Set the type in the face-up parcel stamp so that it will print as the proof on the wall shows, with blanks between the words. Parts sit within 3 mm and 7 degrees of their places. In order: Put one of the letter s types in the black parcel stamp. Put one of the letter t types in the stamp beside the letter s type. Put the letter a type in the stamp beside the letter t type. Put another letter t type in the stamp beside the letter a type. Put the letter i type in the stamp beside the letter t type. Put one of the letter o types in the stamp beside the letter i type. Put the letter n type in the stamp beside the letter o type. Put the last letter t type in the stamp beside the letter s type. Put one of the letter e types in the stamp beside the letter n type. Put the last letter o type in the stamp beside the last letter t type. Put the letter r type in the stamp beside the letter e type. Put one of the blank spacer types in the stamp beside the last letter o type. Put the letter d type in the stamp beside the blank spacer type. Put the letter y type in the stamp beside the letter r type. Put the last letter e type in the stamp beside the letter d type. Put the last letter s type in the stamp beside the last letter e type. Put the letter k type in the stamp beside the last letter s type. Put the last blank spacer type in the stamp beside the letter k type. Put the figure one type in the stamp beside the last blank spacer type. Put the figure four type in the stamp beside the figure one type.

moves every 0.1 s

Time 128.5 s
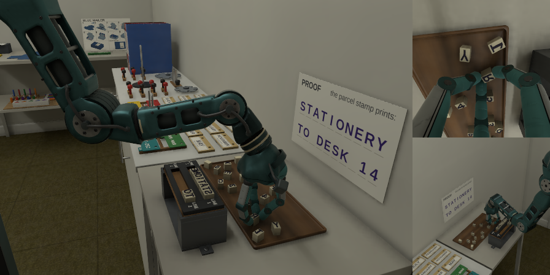C523 R531607386500600500405500530014t500491653i525514653m492504653e448555392

Rt500503499m505497497
hold
R500499500
R500494500
R499486501500501500500
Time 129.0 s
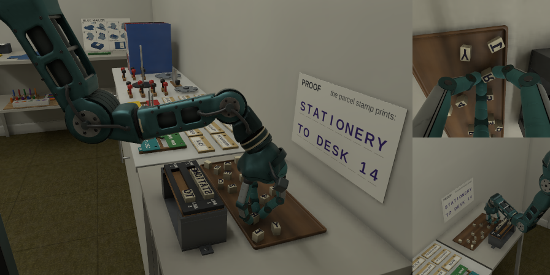C523 R531606386500600500405500530014t500492653i525514653m493504653e448555392

R495474505499503500500
R489464509499505498500
R479456517499509497500
R469452523500512496500
R460453528502515494500
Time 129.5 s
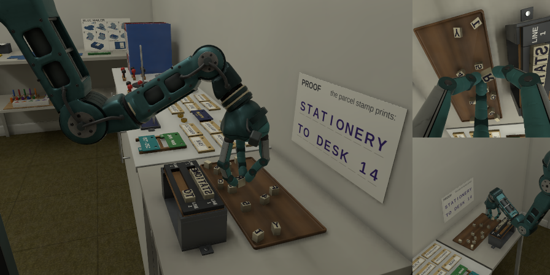C523 R521585394506600499410506544014t500492653i525514653m493504653e444556395

R453459529504516494500
R447468529506516493500
R446478528507516493500
R459499520506512495500
R478518511503507497500
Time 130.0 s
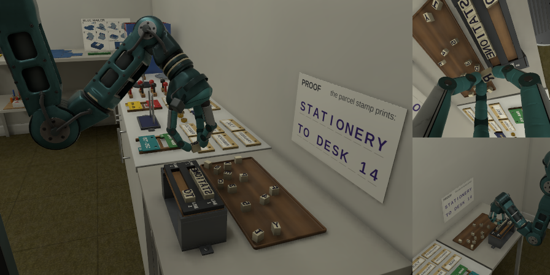C523 R498575407519598505425511565014t500492653i525514653m493504653e427560396

R492528504
R498527501501501501500
R500517500
R500506500500500500500
R500500500
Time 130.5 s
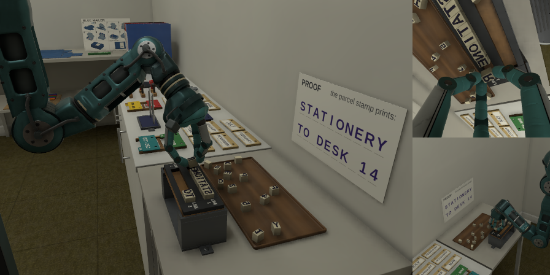C523 R497584407519598506426511567014t500492653i525514653m493504653e420560393

hold
R500501500
R500504500
R500506500499501500500
R500505499
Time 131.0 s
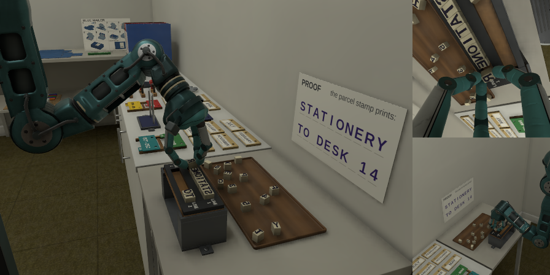C523 R497585407520598505427512567014t500492653i525514653m493504653e419560393

R499503499
R499502499500500502500
R499502500499500505500
R503502500496500512500
R506503501494500518500
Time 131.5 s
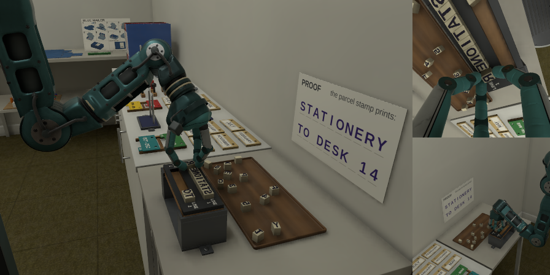C523 R497587407508600501426506567014t500492653i525514654m493504652e423560395

R506503500496500514500
R504504498
R501503496
R500501496
R500501497
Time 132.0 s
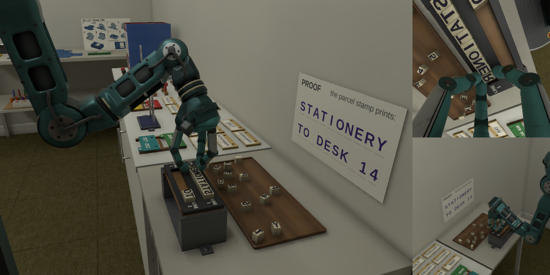C523 R498588406500600499426500567014t500492653i525514654m493504652e430559397

hold
hold
Rt500497500i504502500m498501500
Rt500496499m497502500
Rt500497499i504502500m497502500
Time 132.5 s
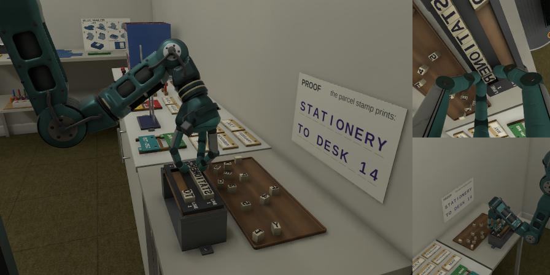C523 R499588405499600499426500567018t500490652i527515653m491505652e430559397

Rt500499500i505503500
Rt500501501i505503501m501500500
Ri505503501
Ri502501501
Ri500500501
Ri497498501
hold
Ri497498501
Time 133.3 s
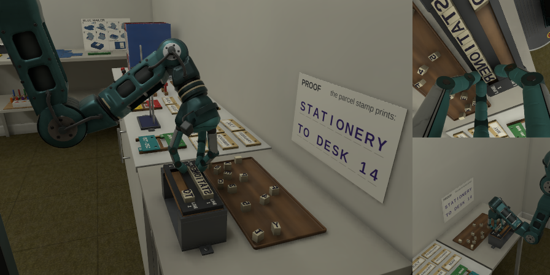C523 R498588405499600499426500567019t500489653i529516654m491505652e430559397

Ri497498500
hold
R501499501i498499499
R501494501e499493500
R500485500i501500499m501500500e499484500
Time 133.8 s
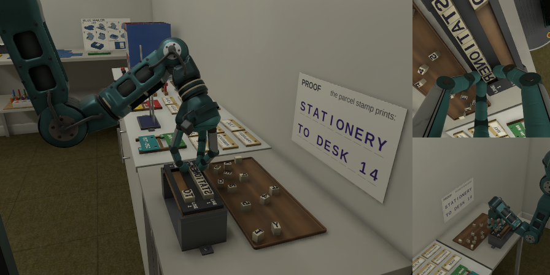C523 R499587406499600499426500567018t500489653i526515654m491505652e430558397

R500477500i503502499e500478500
R500472500e502477501
R500473500i503502500e502477501
R500477500e501478500
R500480500e500479500
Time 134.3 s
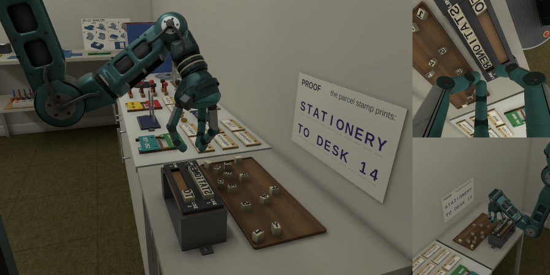C523 R499574406500600499426501567020t500489653i530517653m491505652e431547397

R500481500e499479500
R500486500e497479499
R500493500
hold
hold
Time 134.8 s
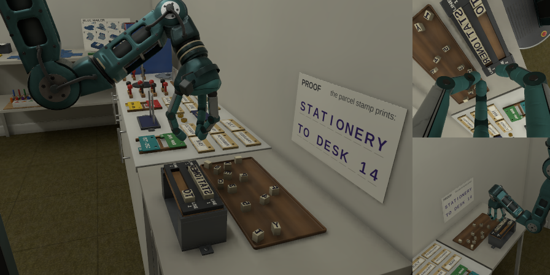C523 R498568406500600499426501567020t500489653i530517653m492505652e430539397

hold
hold
R501504503500502501500
R503510508500506501500
R506518518501514502500
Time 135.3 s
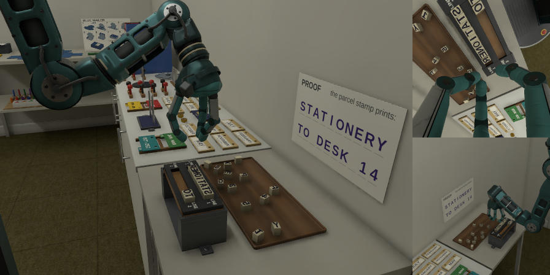C523 R499570407499600499428500569020t500489653i530517653m492505652e431539398

R510524529502522504500
R513530540502529504500
R515535547501533503500
R513536546500534501500
R510535543499533500500
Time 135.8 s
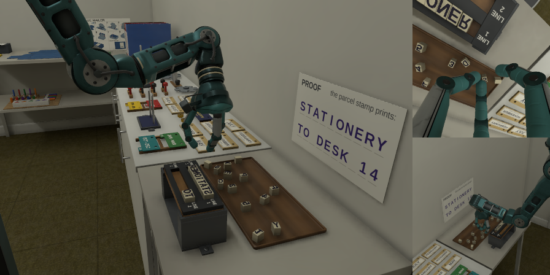C523 R505586427494600503471495595020t500489653i530517653m492505652e446534409

R506531539498532498500
R504527537498531497500
R501522529497528496500
R499517521498522497500
R498513511499514498500
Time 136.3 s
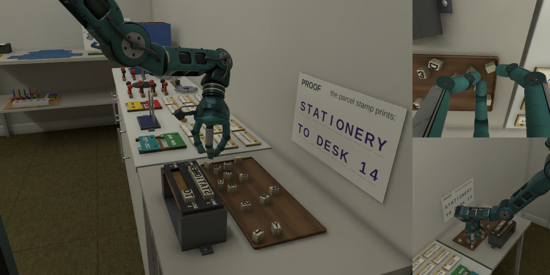C523 R507599444499600500520500598020t500490653i530517653m492505652e460523423

R499509504500507500500
R499505500500502500500
hold
hold
hold
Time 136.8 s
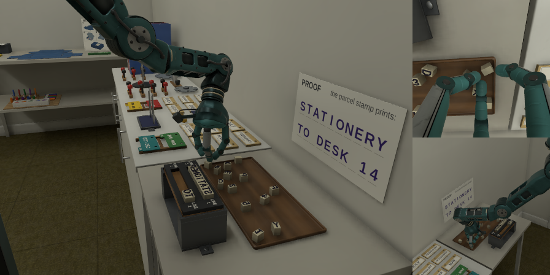C523 R506602445500600500526500597020t500490653i530517653m492505652e461521425

R501505500
R502511499
R502513499
R501512500500501500500
R500507500
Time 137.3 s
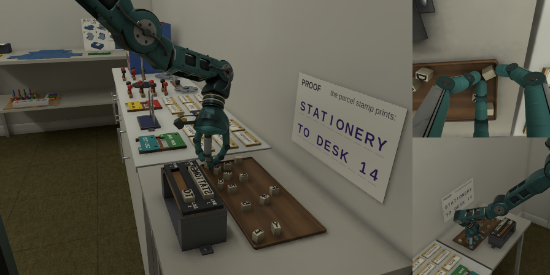C523 R507607445500600500527500596020t500490653i530517653m492505652e465517428

hold
R500500500
hold
hold
Rt500502500i496498500m501499500
hold
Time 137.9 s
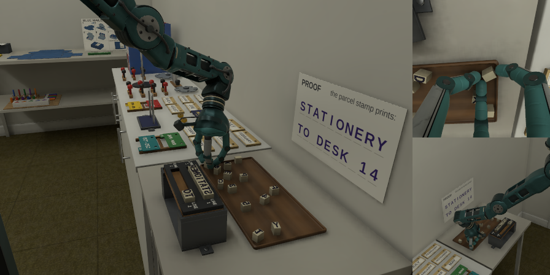C523 R507607445500600500527500596020t500490653i530517653m492505652e466516428

Ri496497500
Ri495497500
hold
Rt500501499i495497499m501499500
Rt500502498i494496498m502499499
Rt500503498i493496497m503498499
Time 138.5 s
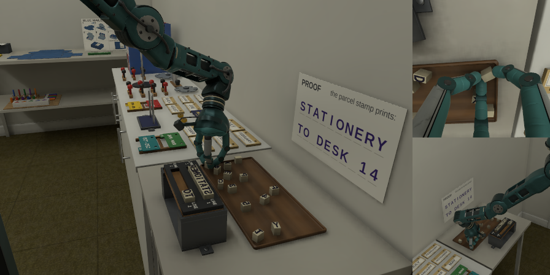C523 R507607445500600500527500596015t500491652i525515653m492505653e466516428

Rt500504499
Rm504498498
hold
hold
R500498500
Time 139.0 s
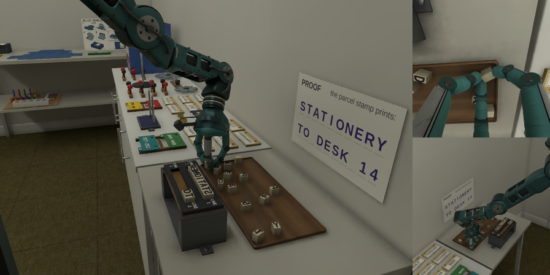C523 R507607445500600500527500596014t500492653i525514653m493504653e466516428

R500495500500499500500
R501488498500498500500
R503482495501495501500
R507475486502487501500
R509470476503480502500
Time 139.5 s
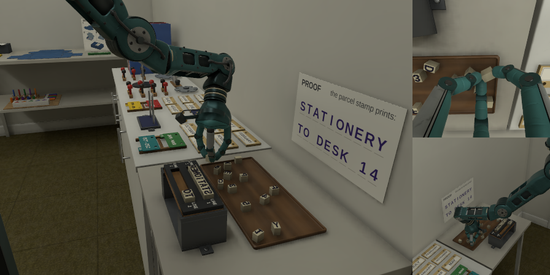C523 R508600443499600501518499598014t500492653i525514653m493504653e461522423

R508466465503476502500
R505464457503475501500
R500465452503475498500
R495467448502476495500
R489475443501474492500
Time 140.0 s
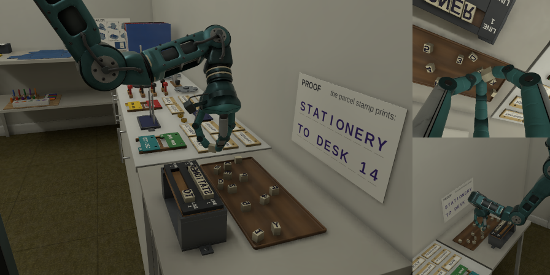C523 R510582421499600506475494597014t500492653i525514653m493504653e447534406

R485483439501471490500
R479491437498469488500
R474498439495471488500
R472506449494477490500
R475511462495483491500
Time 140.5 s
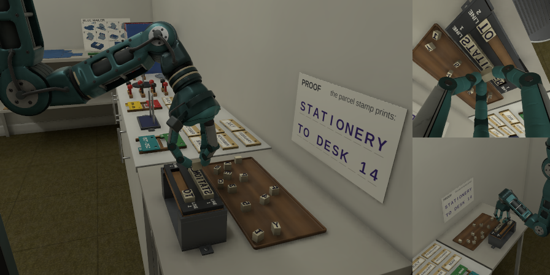C523 R499578391514599506432505573014t500492653i525514653m493504653e417541392

R484515478497490494500
R493515491
R499509498499499499500
hold
hold
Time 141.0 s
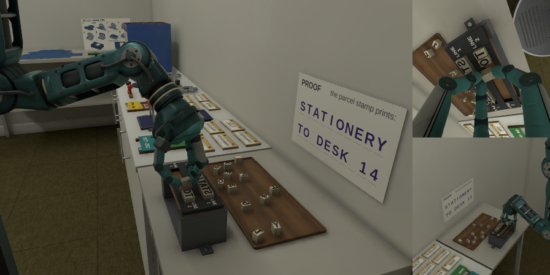C523 R495584385519598505426511566014t500492653i525514653m493504653e406540392

R500500500
R500501500
R500504500501500501500
R499506500
R499506500501500501500
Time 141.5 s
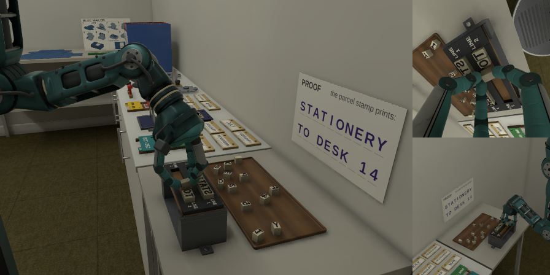C523 R495585385518598505426510566014t500492653i525514653m493504653e406540392

R498504499
R499502499500500502500
R499501499499500504500
R503502500496500512500
R505504501494500518500
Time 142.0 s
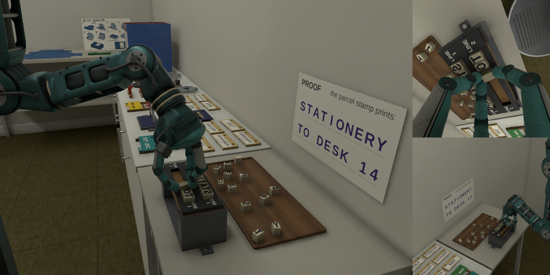C523 R494586384510599504425505566014t500492653i525514653m493504653e410540392

R506504500496500514500
R504504498
R501503496
R501501496
hold
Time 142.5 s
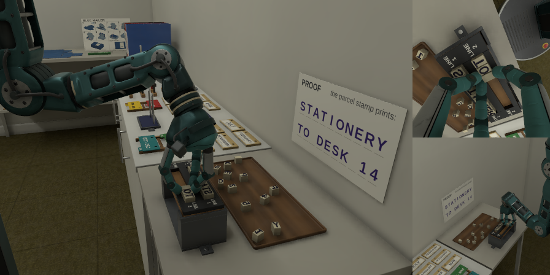C523 R496588383498600500425498566014t500492653i525514653m493504653e419541392

hold
hold
Rt500497500i504502500m498501500
Rt500497499m497502500
Rt500497499i503502499
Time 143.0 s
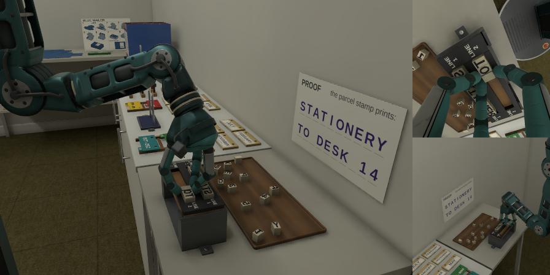C523 R496588383498600500425499566018t500490652i527516653m491505653e419541392

Ri504502500
Rt500500501i502501500m501500500
Rt500501501
Rm502499500
Rt500501500
Rt500501500m501500500
hold
Rm499500500
Rt500499500
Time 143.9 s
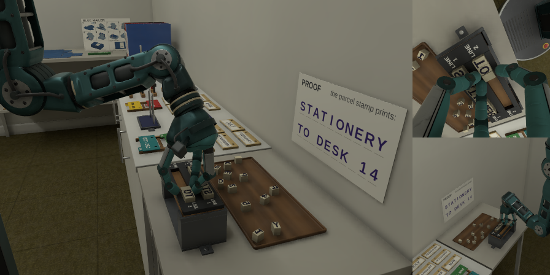C523 R496588383498600500425499566020t500490653i530517653m491505653e419541392

R500499500
R500490501
R502480503500502500500
R510476511500510501500
R520479521500518503500
